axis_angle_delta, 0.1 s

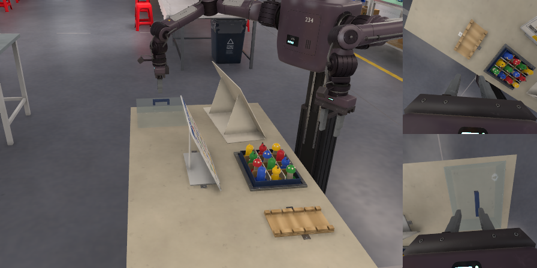R 465 -541 174, 0 1 -100, -49 -87 -1, 40. L 439 377 316, 0 1 -100, -2 -100 -1, 43. Base. Camera 1435 949 840, -57 -68 -46, -78 63 3

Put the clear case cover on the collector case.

right position: 0.2 0.2 0.0; rotation: -0.84 0.42 0.33 0.2
left position: 0.2 0.2 -0.2; rotation: -0.61 0.73 0.31 0.2
base: -1.4 -2.6 0.0
